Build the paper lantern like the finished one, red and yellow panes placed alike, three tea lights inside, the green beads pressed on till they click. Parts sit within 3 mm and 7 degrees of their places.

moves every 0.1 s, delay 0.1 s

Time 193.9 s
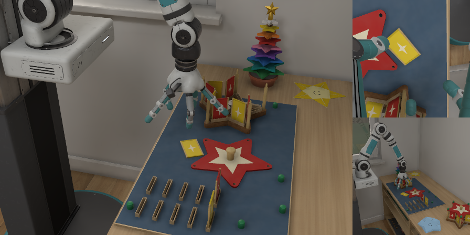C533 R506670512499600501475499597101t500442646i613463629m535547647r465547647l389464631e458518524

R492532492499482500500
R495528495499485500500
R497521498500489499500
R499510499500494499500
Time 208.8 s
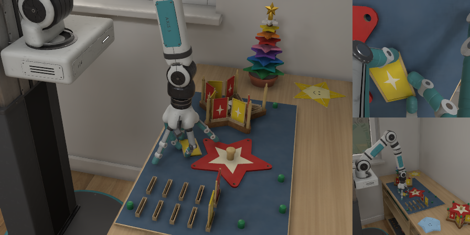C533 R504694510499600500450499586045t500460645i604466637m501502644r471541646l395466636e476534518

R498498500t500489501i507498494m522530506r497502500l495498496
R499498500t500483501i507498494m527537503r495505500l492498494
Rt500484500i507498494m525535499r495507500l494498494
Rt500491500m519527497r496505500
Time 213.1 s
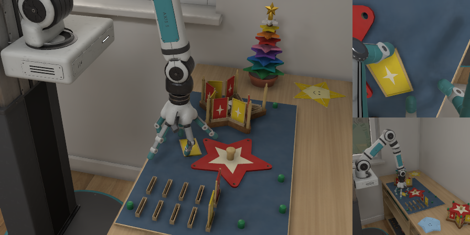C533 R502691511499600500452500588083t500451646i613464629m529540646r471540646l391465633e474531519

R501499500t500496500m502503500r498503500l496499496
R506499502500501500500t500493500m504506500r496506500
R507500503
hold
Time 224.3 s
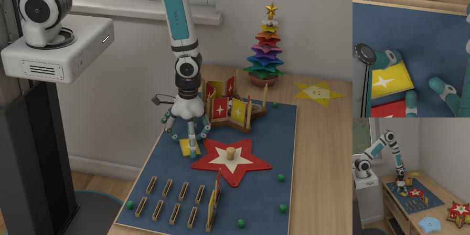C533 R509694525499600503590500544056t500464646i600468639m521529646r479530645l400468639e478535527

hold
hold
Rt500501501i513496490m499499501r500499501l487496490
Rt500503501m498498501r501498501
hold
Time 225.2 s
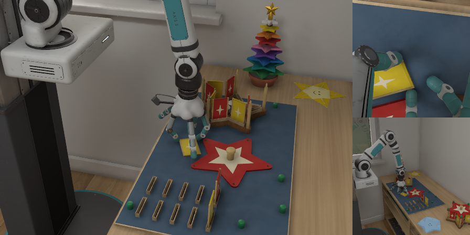C533 R509694525499600504590499544050t500467647i613464629m518526646r480528646l389464631e478535527

Rt500504498i497501503m498497499r502497499l500499500
Ri494502505l502500502
Rl504501503
Ri494502505l504502504
R498501500t500502500i494502505l503501503
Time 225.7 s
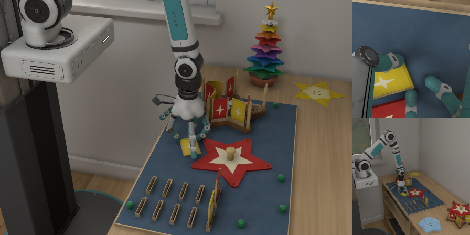C533 R509694525499600504590499544046t500470645i607465634m517523646r480528646l392465634e478535527

Ri494502505
Ri496501503
Ri499500501
hold
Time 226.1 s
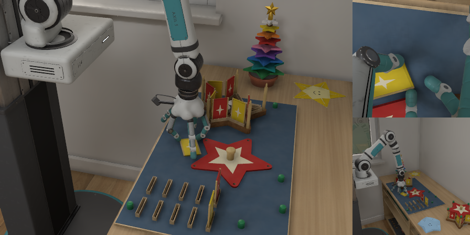C533 R509694525499600504590499544045t500471645i603467638m517523645r480528646l394465635e478535527

R499500500l501500501
R499499500i503499498
R499498500
R499497500
R499495500t500501500
R499494499t500501500r501499500
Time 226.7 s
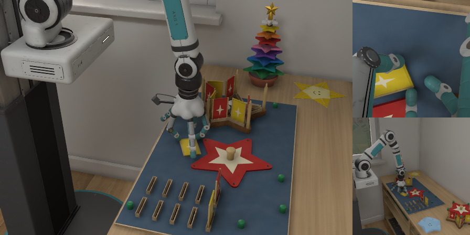C533 R509694525499600504590499544043t500471645i604466637m517523645r481526646l395466636e478534527

R499492499
R499493499m499499500
Rt500497501i508497493m502502501r500499501l493498493
hold
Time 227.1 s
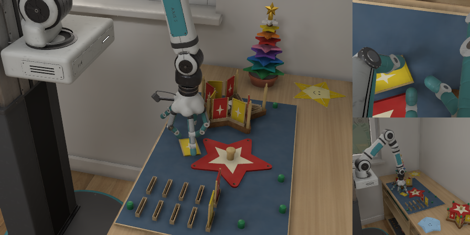C533 R509691525499600504590499544042t500472645i604466637m516523645r482525646l395466636e476532527

Ri507498494
Ri504499496l494498495
R499499497500501500500t500496500m502504500r498503500
R500499493499505500500t500492500m504506500r496506500
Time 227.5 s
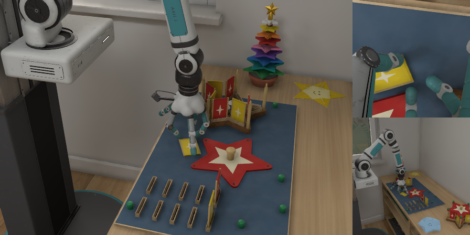C533 R509691525499600504590499544045t500469646i611464631m518525646r482525647l392465633e476532527

R501500489499508500500t500492500i503499497m505507500r495507500
R502500486499510500500l497499497
R503500484499512500500
R503500484498512500500
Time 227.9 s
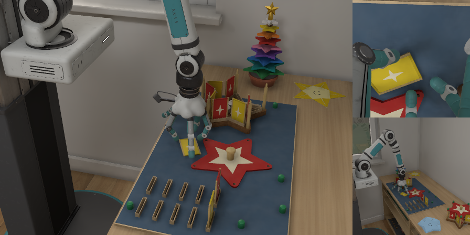C533 R510691520499600503595500533062t500461646i611464631m523531646r477531647l389464631e476533524

R502500485498511500500
R501499488499509500500
R501501491499506500500
R500504496
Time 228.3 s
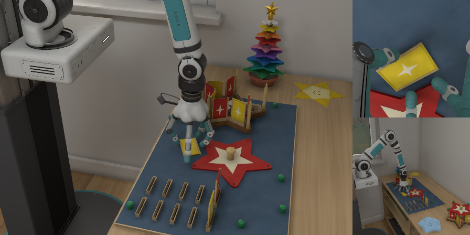C533 R511691514499600501598501518063t500461646i611464631m523532646r477532647l389464631e476534522

R499506499
R499505500
R499503499
R499502499
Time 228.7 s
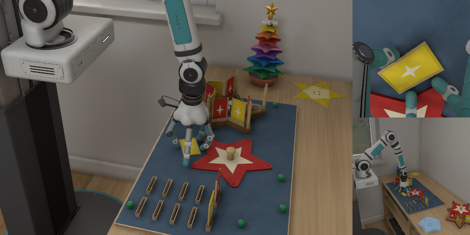C533 R511694514499600500599501517063t500461646i611464631m523532646r477532647l389464631e478535521

hold
R499500500
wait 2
R498500499
R496500499500501500500
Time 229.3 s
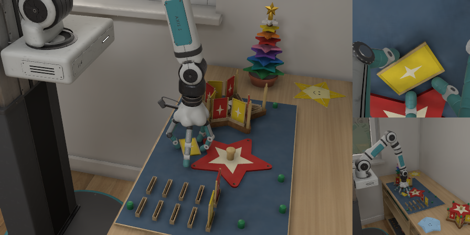C533 R511694514499600500599501517063t500461646i611464631m523532646r477532646l389464631e478536521

R494500499500502500500
R493500499501503500500
R492500499501504500500
R490500498500506500500r500498500
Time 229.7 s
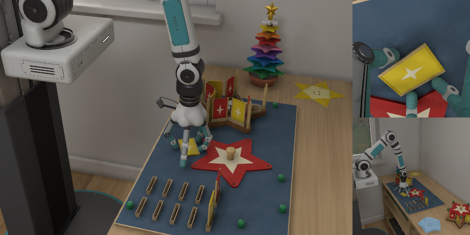C533 R509694514500600501599500513064t500461646i611464631m523532646r477534647l389464631e477535521

R488500498500507500500
R487500499500508501500r500497500
R486499499500509501500
R485500499500509500500
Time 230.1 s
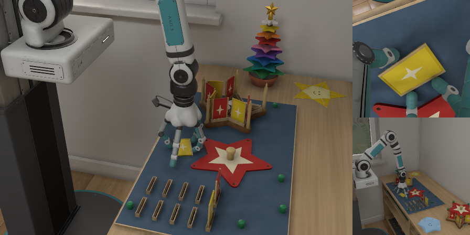C533 R504694513499600500600501501063t500461646i611464631m523532646r477532647l389464631e476534520

R484500500500509500500
R484499501500510500500r499500500
R484499501500510500500
R485499501501510500500
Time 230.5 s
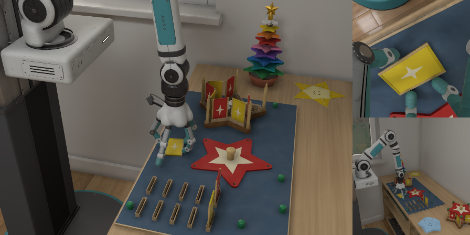C533 R498694514500600500599500487063t500461646i611464631m523532646r477531647l389464630e475532519

R486499502501509500500
R485500502500509500500
R486500503500507500500
R487499503500504500500
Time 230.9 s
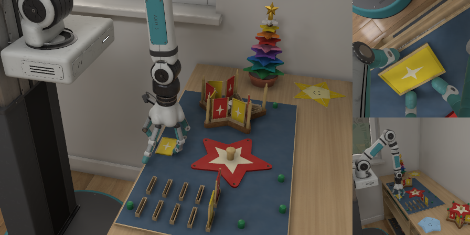C533 R492694515500600500597500474063t500461646i611464631m523532646r476532647l389464630e474531519

R488499502
R490500502
hold
R498499500
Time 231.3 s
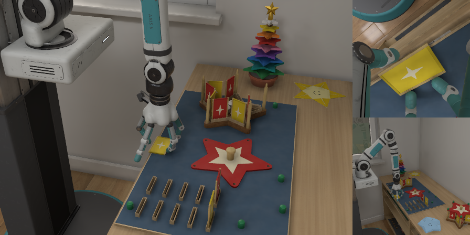C533 R488694516500600500596500473063t500461646i611464631m523532646r476532647l389464630e473531519

Rr501500500
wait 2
R497500500
R496500501
R496499501
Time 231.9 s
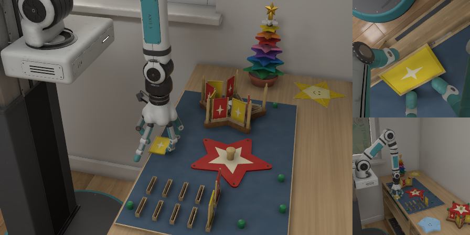C533 R488694516500600500596500473063t500461646i611464630m523532646r477533647l389464630e473531519

R497499500
R499498499
R500496499t500498500m501502500r498501500
R500493499t500494500m503504500r496504500
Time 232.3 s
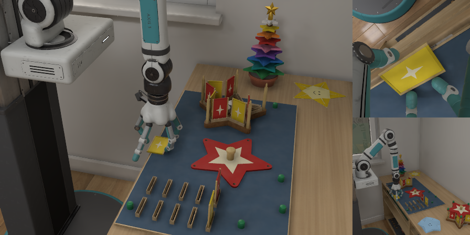C533 R487694516500600500596500473063t500460646i611464630m524532646r477532647l389464630e473530519

R499492500t500491500m505507500r494507500
R499494500500496500500t500489500m506509500r494509500
R498497500500492500500t500489500m507510500r493510500
R497499500500487500500t500490500m506509500r494508500
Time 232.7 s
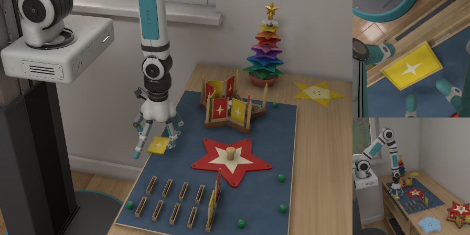C533 R487691516500600500598501479085t500449646i612464630m529541647r470541647l388464630e471528520

R496500500500482500500r496506500
R496500501500481500500
R495499501500481500500m501501500
R495499501500481500500
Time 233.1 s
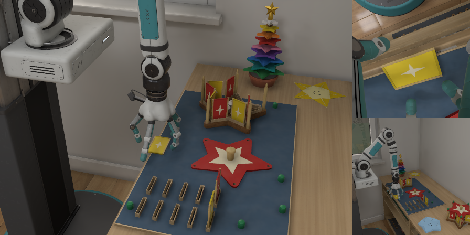C533 R486691516499600500600501506098t500443646i612464630m533546647r467546647l388464630e471528520

R495499500500481500500
R496499500500481500500
R496499500501481500500
R496500501501481500500
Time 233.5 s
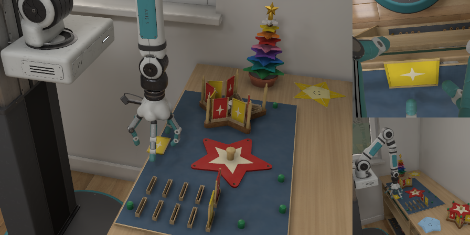C533 R484691517499600500594501534098t500442646i612464630m533546647r467546647l388464630e470528520

R495500501500481500500
R495499501500481499500
R496499501500481499500
R496499500500481500500
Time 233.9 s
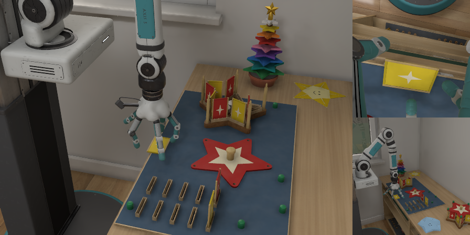C533 R483691517500600500580500559098t500442646i612464630m533546647r467546647l388464630e470528521

R496500500501481500500
R495499501501481500500
R495499501501481500500
R496499500501481500500
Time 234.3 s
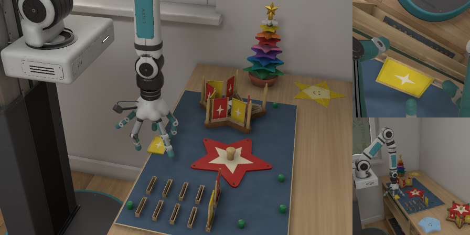C533 R481691518499600500560500580098t500442646i612464630m533546647r467546647l388464630e470528521

R496500500500481500500
R495499501500481500500
R495499501500481500500
R495499501500481500500
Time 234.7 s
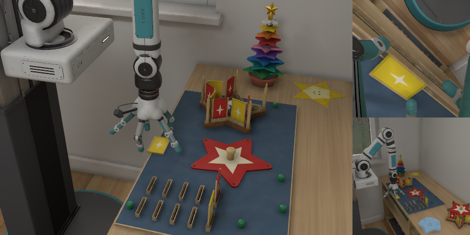C533 R480691518499600500535500594098t500442646i612464630m533546647r467546647l388464630e470527521

R496499500500481500500
R496499500500481499500
R496499501500482499500
R496499501500485500500
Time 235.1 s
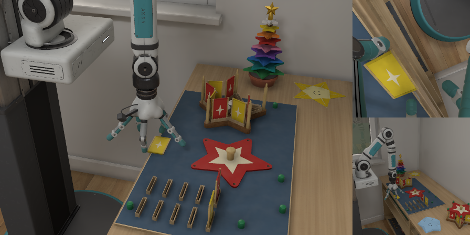C533 R478691518500600500507500600098t500442646i612464630m533546647r467546647l388464630e470527521

R497500500500489500500
hold
R498499500500499500500
R499499500
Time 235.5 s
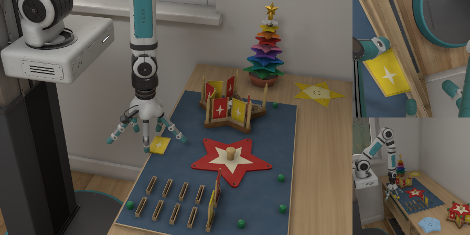C533 R478691519499600500497500600098t500442646i612464630m533546647r467546647l388464630e470527521

hold
hold
R499502500
R499504501
R499506501
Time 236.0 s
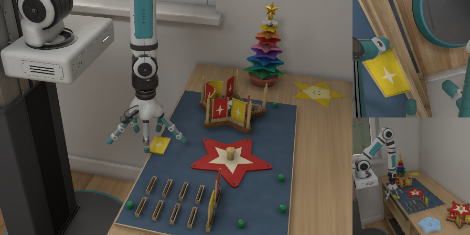C533 R478692519499600501497499600098t500442646i612464630m533546647r467546647l388464630e471528521

R499506500
R499506499
R499505499
hold
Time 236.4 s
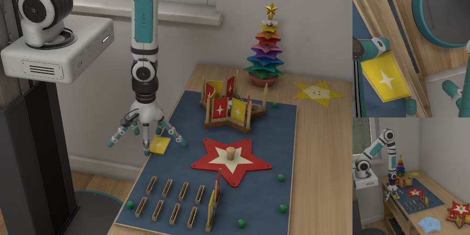C533 R478695519499600501498499600098t500442646i612464630m533546647r467546647l388464630e473531520

R499501500
hold
hold
hold
